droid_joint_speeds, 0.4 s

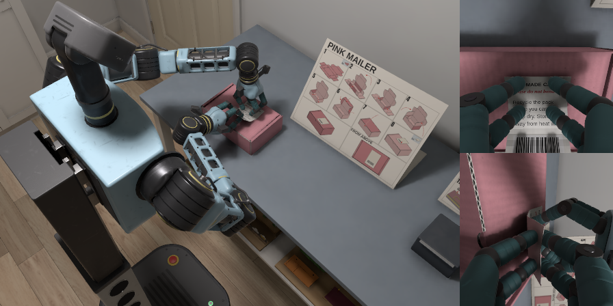R joints 28 1 -76 90 144 77 -102, 486 91 909, 91 5 -42, 42 3 91, 0, tips 18 -5 131, 19 7 131, -19 6 131, -19 -6 130. L joints 58 16 -62 68 52 -91 137, 557 94 891, 7 0 -100, 6 -100 0, 24, tips 19 20 131, 19 -20 131, -19 -20 130, -19 19 130. Torso joints 753. Base. Camera -136 -646 1981, 38 47 -80, 75 -66 -4

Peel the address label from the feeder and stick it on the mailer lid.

[0.00, -0.01, 0.00, -0.02, 0.01, -0.01, 0.00, 1.00, 0.000, 0.000, 0.000, 0.000, 0.000, 0.000, 0.000, 0.000, 0.000, 0.000, 0.000, 0.000, 0.00, 0.00, 0.00, 0.00, 0.00, 0.00, 0.00, 0.79, 0.000, 0.000, 0.000, 0.000, 0.000, 0.000, 0.000, 0.000, 0.000, 0.000, 0.002, 0.002, -0.001, 0.000, 0.000, 0.000]
